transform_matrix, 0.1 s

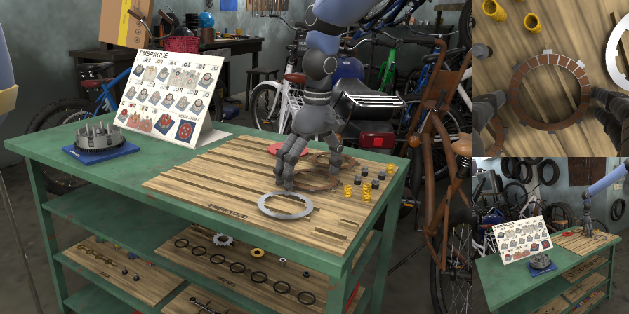R 670 -477 30, 0 1 -100, -68 74 1, 129, tips 0 -76 177, 15 73 179, -15 77 178. Base. Camera -171 -511 403, 90 24 -37, 25 -97 0
matrix: -0.735 -0.678 -0.003 0.670 -0.678 0.735 0.007 -0.477 -0.003 0.007 -1.000 0.030; gripper: 0.129; thumb: 0.000 -0.076 0.177; index: 0.015 0.073 0.179; middle: -0.015 0.077 0.178
base: 0.000 0.000 0.000

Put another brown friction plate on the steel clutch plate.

matrix: -0.735 -0.678 -0.003 0.670 -0.678 0.735 0.008 -0.477 -0.003 0.008 -1.000 0.033; gripper: 0.114; thumb: 0.000 -0.073 0.178; index: 0.015 0.067 0.180
